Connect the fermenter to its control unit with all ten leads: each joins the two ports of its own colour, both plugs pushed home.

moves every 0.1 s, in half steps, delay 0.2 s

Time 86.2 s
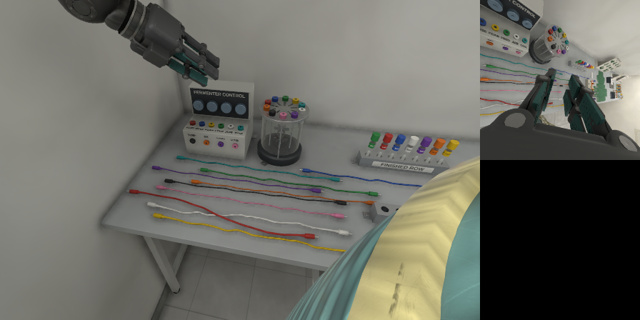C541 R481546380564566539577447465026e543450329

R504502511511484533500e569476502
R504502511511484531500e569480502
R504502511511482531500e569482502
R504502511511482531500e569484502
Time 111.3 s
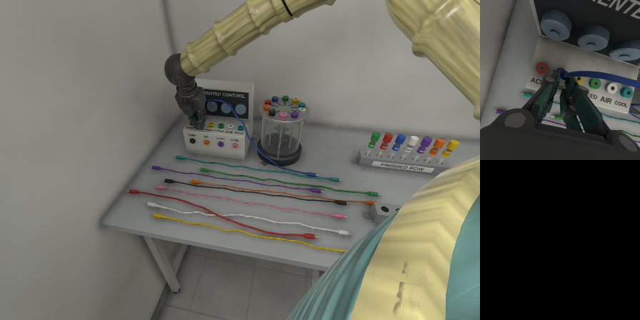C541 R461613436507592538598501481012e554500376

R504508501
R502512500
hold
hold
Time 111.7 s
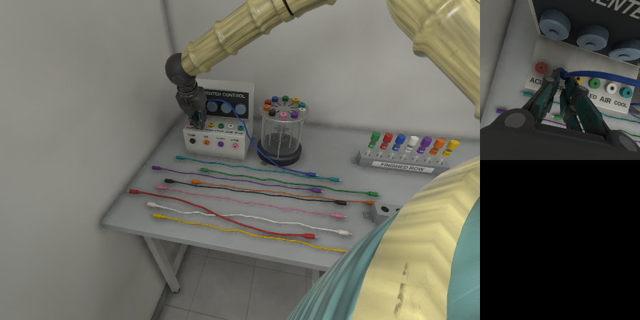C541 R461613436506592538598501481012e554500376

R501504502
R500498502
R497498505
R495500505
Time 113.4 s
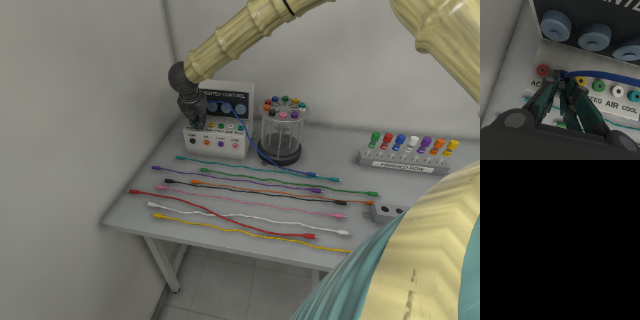C541 R461615437502589546598508482012e553498375

Re506534518
R505546497488502497500
hold
hold
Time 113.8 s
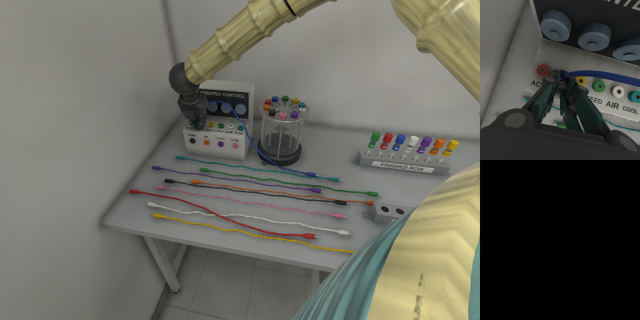C541 R461615437501588547598508482012e553498375

hold
R505534497
R503520497490500498500
R503508497494500499500
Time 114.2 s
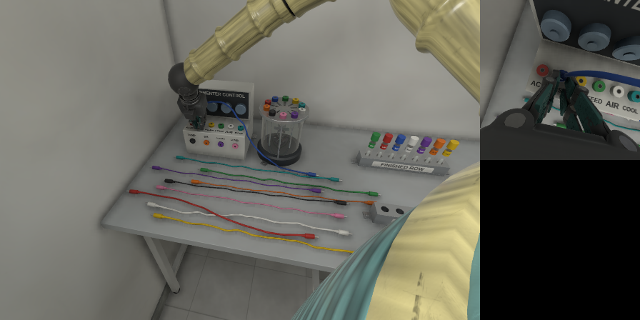C541 R461615437501588547598508482012e553498375

R502500499e509504504
R502498499498502501500e509504504
hold
R501498496
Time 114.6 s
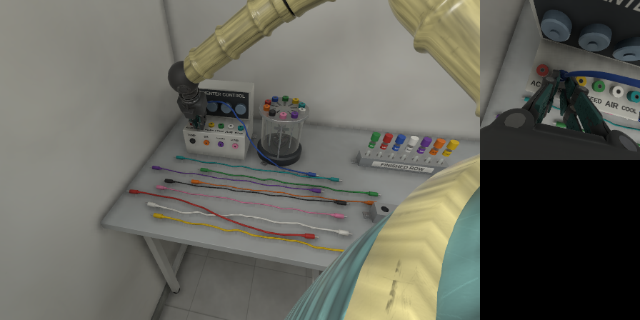C541 R461615437502589545598507482012e554498375

hold
hold
R503508497498500500500
R503516497
R505526497496500499500
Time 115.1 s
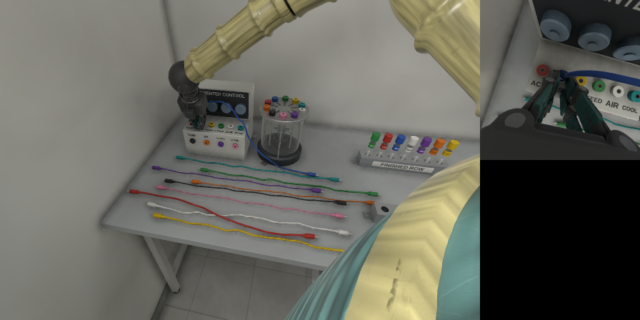C541 R461615437501589545598508482012e554498375

R505536497492500498500
R507546496
R507554496490502498500
R507556496491502496500e499536514
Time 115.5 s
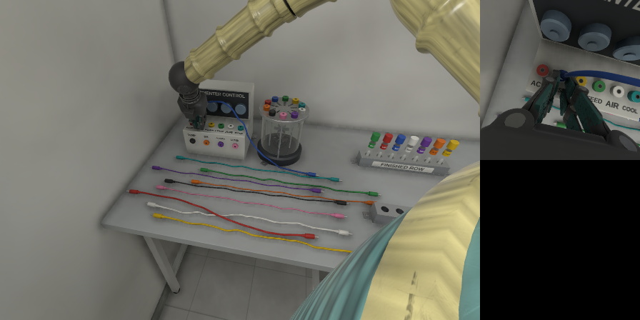C541 R461615437501589546598508482012e553498375

R506554493495502495500e495530511
R506554493497500495500e488526507
R506554491495500495500
R506552493487502493500
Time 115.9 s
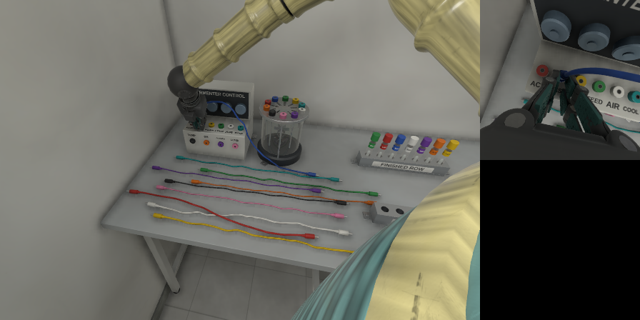C541 R461615437502586551598508483012e551497374

R505550495481502492500
R505548497473502494500
R506548499467502499500
R508546500472502508500
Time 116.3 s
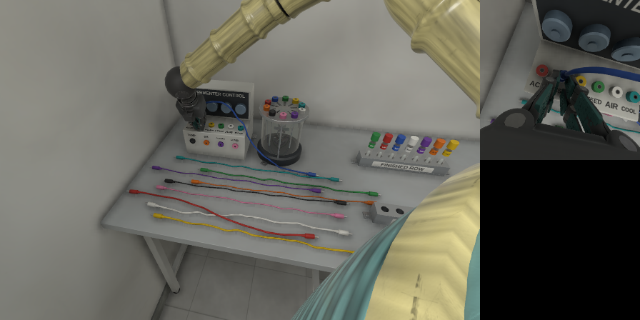C541 R460615437505587550598504482012e549498373

R510542500479502512500
R511540496491502510500
R510542494498504508500
R510542492503504505500
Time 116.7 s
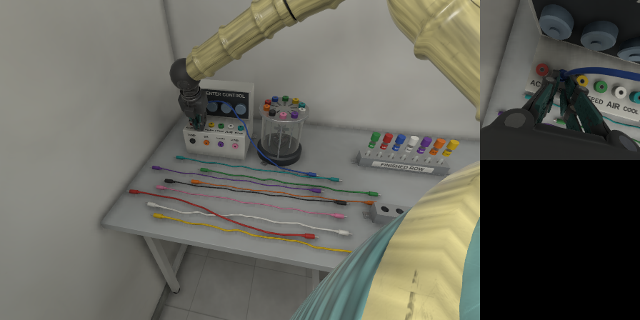C541 R461616437500592539598507482012e555502377

R508544492507504504500
R508544492506504499500
R508544494501506494500
hold
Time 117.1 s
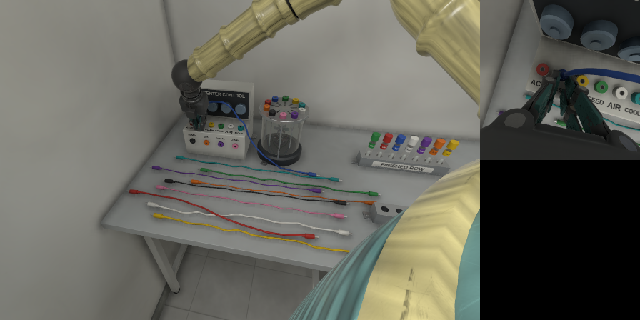C541 R461616437499591541598508484013e556500377

hold
hold
hold
R507532496502502500500e497510503
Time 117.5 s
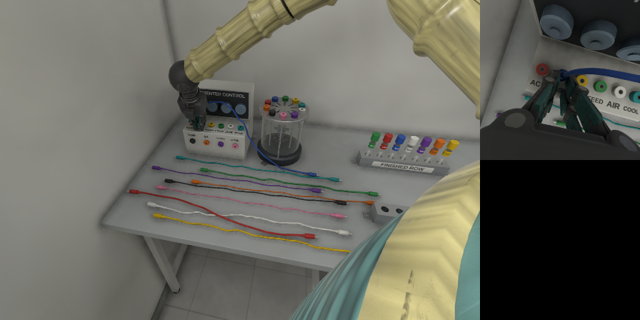C541 R461616437502591542598506482012e554500376

R505520495504502501500e498502500
R505510497506502501500
R503502497508504502500
R503500497
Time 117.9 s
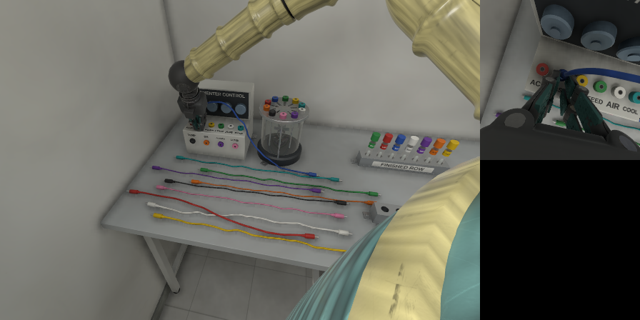C541 R461616437502590543598506483012e554500376

hold
hold
R505510497504502501500
R505520497502502500500
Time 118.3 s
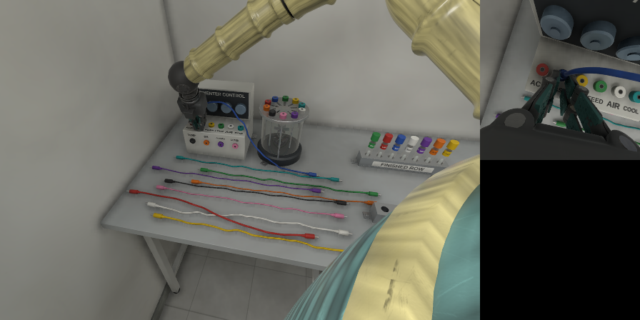C541 R460616437502590543598506482012e553499375

hold
R505522495
hold
hold
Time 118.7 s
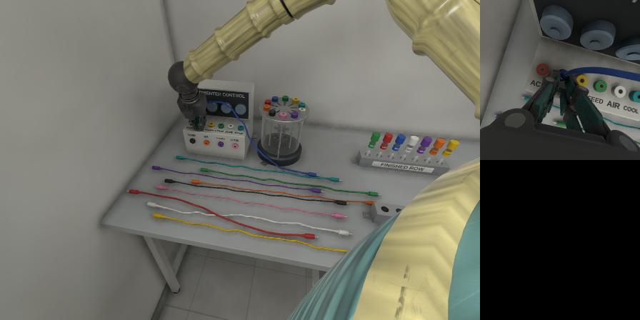C541 R460616437502590543598506482012e553499375

R505522497501502502500
R505518497
R505510497504502501500
R503502497
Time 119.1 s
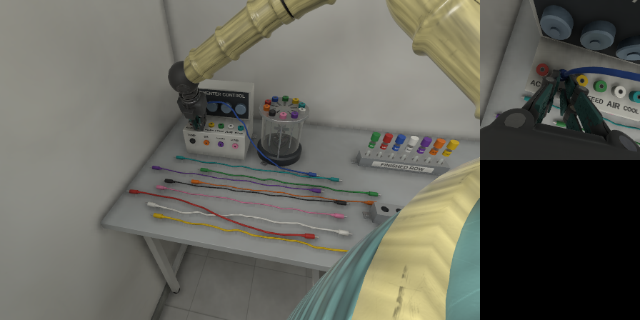C541 R460616437502590543598506482012e553499375

hold
hold
R498500500502500500500
R496500501500500500500
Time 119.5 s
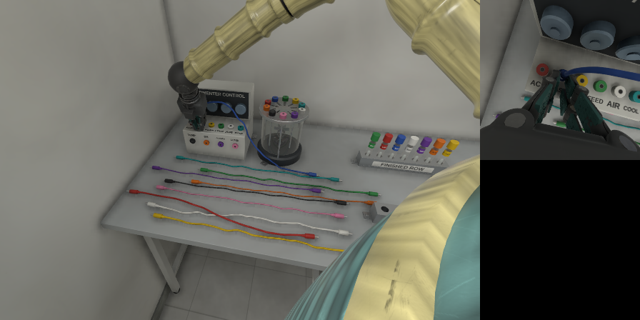C541 R460616437502590544598506482012e553499375

R494500501
R496500501
Re505504505
R494500501
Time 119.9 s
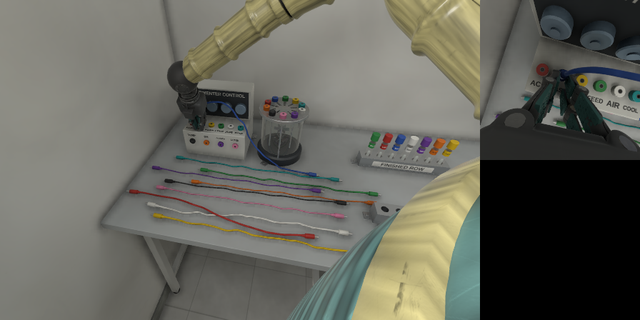C541 R460616437503590543598505481012e552499375

hold
R496500501
R500500498503498503500
R505502497505500503500
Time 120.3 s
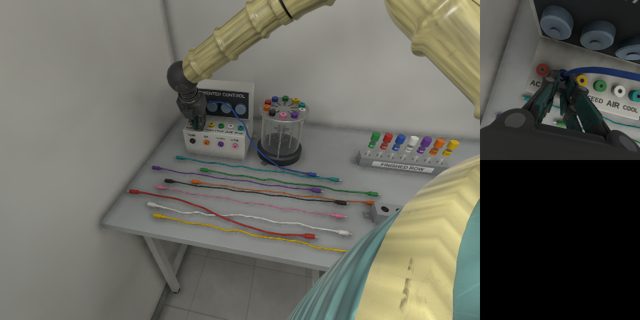C541 R460616437503590543598505481012e553500376

hold
hold
hold
R503502497504500501510
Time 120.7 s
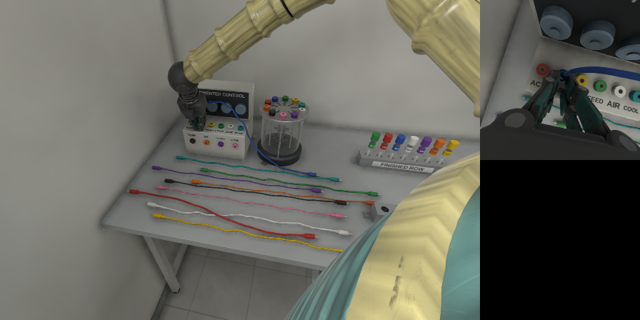C541 R460616437502590544598506482012e553499375

hold
hold
hold
R500502500500500500500
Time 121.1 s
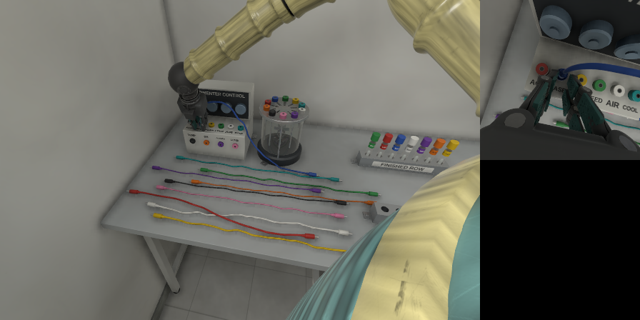C541 R461616436502589545598507482022e553498375

R500498500495500497500
R500492500491500494500
R500486502489500493500
R500486500489500493500
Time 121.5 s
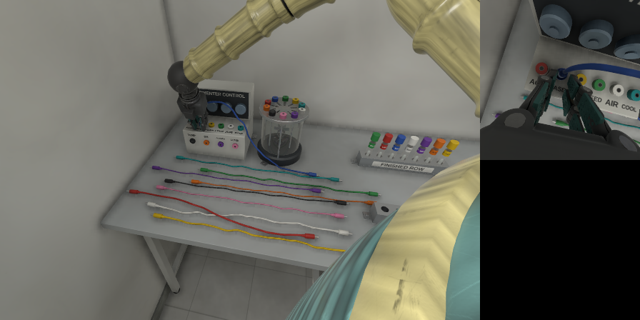C541 R461615436504590542598505482023e553499375

hold
R500498500
hold
hold
